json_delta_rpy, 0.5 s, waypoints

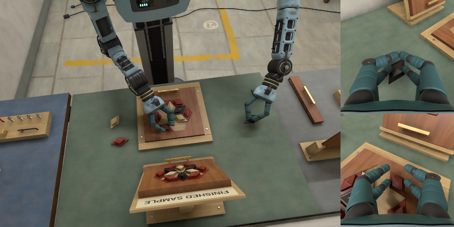R 528 -66 868, 75 32 -59, 40 -92 0, 29, tips 19 -23 131, 19 22 131, -19 23 131, -19 -23 131. L 586 286 884, 57 -58 -58, -71 -70 0, 0, tips 19 11 128, 19 -4 127, -19 -18 131, -19 18 131. Base. Camera 910 -106 1653, -48 8 -87, 23 97 -4

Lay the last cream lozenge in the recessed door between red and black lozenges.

{"right": {"position": {"x": -6.2, "y": -45.7, "z": 56.6}, "rotation": {"roll": -0.6, "pitch": 1.3, "yaw": -5.5}, "grip": 0.29, "thumb": {"thumb_x": 0.0, "thumb_y": -1.0, "thumb_z": 0.0}, "index": {"index_x": 0.0, "index_y": 2.0, "index_z": 0.0}, "middle": {"middle_x": 0.0, "middle_y": 1.0, "middle_z": 0.0}, "ring": {"ring_x": 0.0, "ring_y": 0.4, "ring_z": 0.0}}, "left": {"position": {"x": -23.4, "y": -58.9, "z": 41.5}, "rotation": {"roll": 0.1, "pitch": -0.1, "yaw": -8.5}, "thumb": {"thumb_x": 0.0, "thumb_y": 0.5, "thumb_z": 0.6}, "index": {"index_x": 0.0, "index_y": 0.3, "index_z": 0.1}, "middle": {"middle_x": 0.0, "middle_y": 13.9, "middle_z": -5.0}, "ring": {"ring_x": 0.0, "ring_y": -13.0, "ring_z": -5.0}}, "base": {"forward": 0.2, "left": -0.7, "turn_left": 0.0}}
